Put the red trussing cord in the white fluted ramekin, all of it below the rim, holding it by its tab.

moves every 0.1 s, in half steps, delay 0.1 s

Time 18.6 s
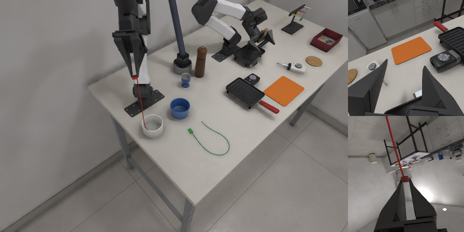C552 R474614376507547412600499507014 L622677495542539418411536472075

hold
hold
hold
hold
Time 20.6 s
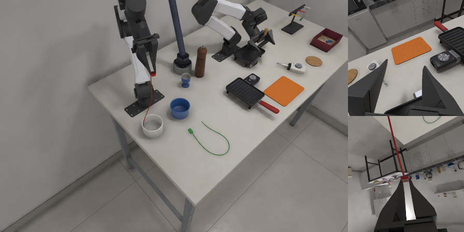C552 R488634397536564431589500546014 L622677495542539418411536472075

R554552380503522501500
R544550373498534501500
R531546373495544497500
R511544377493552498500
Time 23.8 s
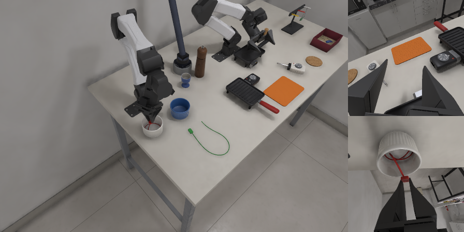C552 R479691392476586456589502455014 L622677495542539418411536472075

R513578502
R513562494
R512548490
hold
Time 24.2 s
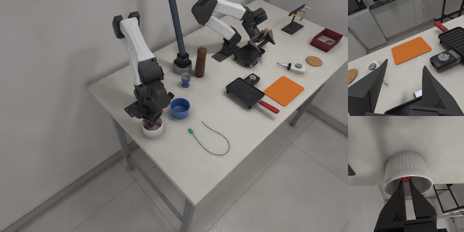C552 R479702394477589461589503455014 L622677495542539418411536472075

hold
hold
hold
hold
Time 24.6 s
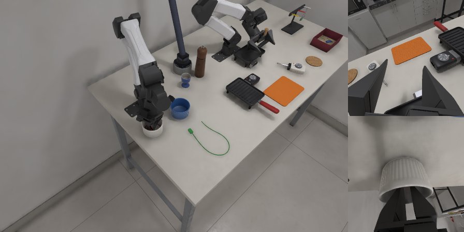C552 R480703393479589459589501455014 L622677495542539418411536472075

R501510502501498497510
R501510502
hold
hold
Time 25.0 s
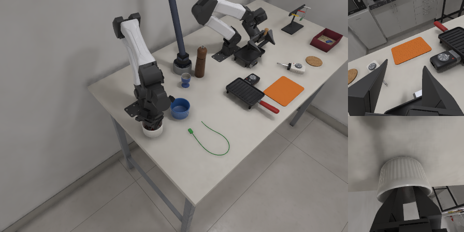C552 R480703393479589459589500455024 L622677495542539418411536472075

R501504502
R501484502
R501458502
R501420502500496500500
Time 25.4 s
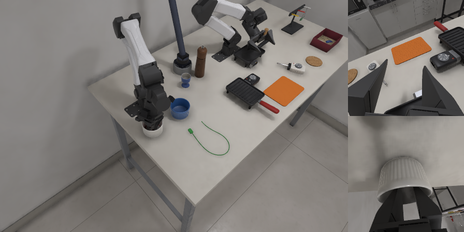C552 R480703393479589459590500455024 L622677495542539418411536472075

R502380499496492501526
R500356500492488502500
R496354508491484505540
R487370519493480511525
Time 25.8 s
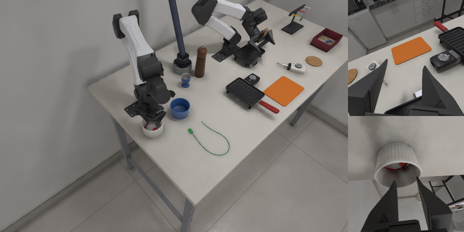C552 R482688390482587453590495457060 L622677495542539418411536472075

R483390524497478516500
R481416525497480518500
R479440521
R481462519500490515500
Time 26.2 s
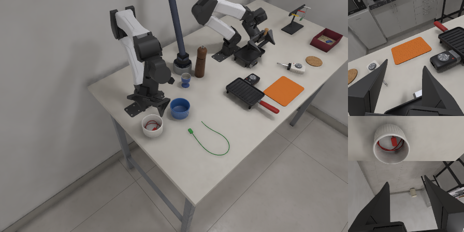C552 R483673390485584448593494464075 L622677495542539418411536472075

hold
hold
hold
hold
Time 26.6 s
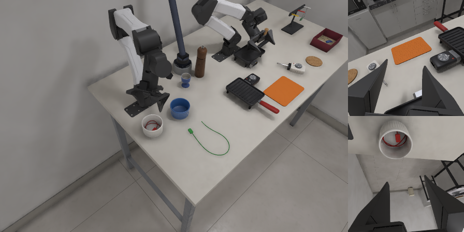C552 R481669392483584448594499467075 L622677495542539418411536472075

hold
R494488500497496503500
hold
hold
hold
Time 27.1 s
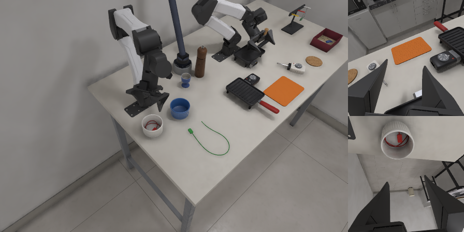C552 R481670393483584448595499468075 L622677495542539418411536472075

hold
hold
hold
hold
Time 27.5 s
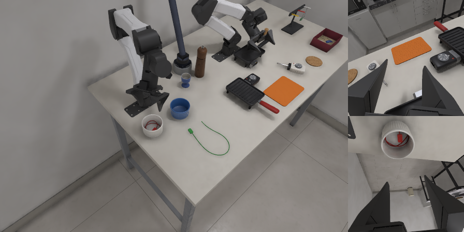C552 R481669393483584448595500468075 L622677495542539418411536472075

hold
hold
hold
hold
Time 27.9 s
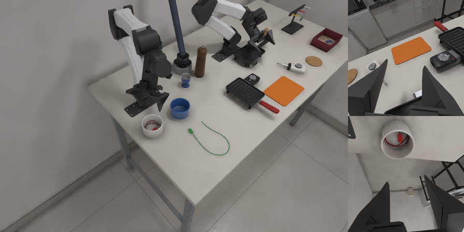C552 R481669393483584448595500468075 L622677495542539418411536472075

done
